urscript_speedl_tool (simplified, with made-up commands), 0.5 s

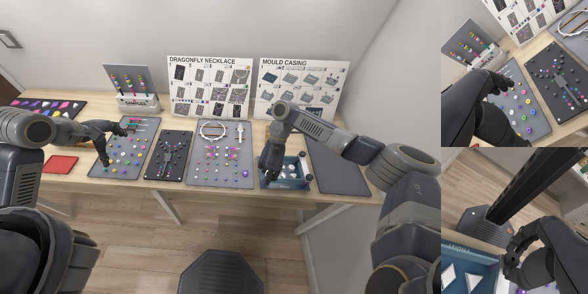R 188 573 311, 0 100 1, -29 1 -96, 18, tips 15 31 124, 23 63 125, 6 64 125, -10 43 56, -22 42 51. L -333 433 327, 0 100 0, -9 0 -100, 96, tips 15 12 123, 21 -106 124, 4 -106 125, -13 -107 122, -28 -104 102. Base. Camera 663, 0 80 61, 100 0 0

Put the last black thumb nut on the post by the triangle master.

right: speedl(in_tool([-0.001, 0.001, 0.012, 0.00, 0.00, 0.05]), a=5)
right: rq_move(245)
right: set_thumb([0.000, 0.000, 0.000])
right: set_index([0.000, 0.000, 0.000])
right: set_middle([0.000, 0.000, 0.000])
right: set_ring([0.000, 0.000, 0.000])
right: set_little([0.000, 0.000, 0.000])
left: speedl(in_tool([0.000, 0.000, 0.000, 0.00, 0.00, 0.00]), a=5)
left: rq_move(0)
left: set_thumb([0.000, 0.000, 0.000])
left: set_index([0.000, 0.000, 0.000])
left: set_middle([0.000, 0.000, 0.000])
left: set_ring([0.000, 0.000, 0.000])
left: set_little([0.000, 0.000, 0.000])
set_base([0.000, 0.000, 0.000])
